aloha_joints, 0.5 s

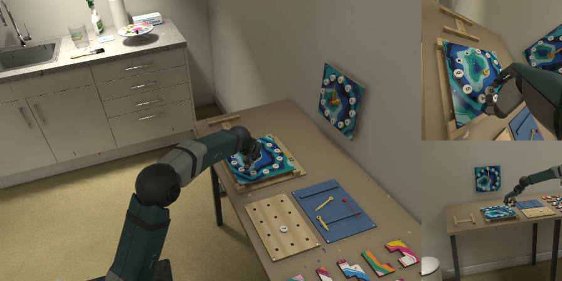R joints 51 28 84 31 -1, 482 -513 70, 0 0 -100, 65 -76 0, 10, tips 18 28 106, 18 62 108, 6 44 68. Torso joints 423. Base. Camera -338 -189 872, 77 -17 -61, -28 -96 -9
[0.887, 0.480, 1.459, 0.542, -0.022, 0.11, 0.018, 0.028, 0.106, 0.018, 0.062, 0.108, 0.006, 0.044, 0.068, 0.423, 0.000, 0.000, 0.000]

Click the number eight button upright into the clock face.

[0.887, 0.479, 1.460, 0.542, -0.022, 0.07, 0.017, 0.029, 0.106, 0.019, 0.059, 0.106, 0.006, 0.044, 0.068, 0.423, 0.117, 0.000, 0.003]
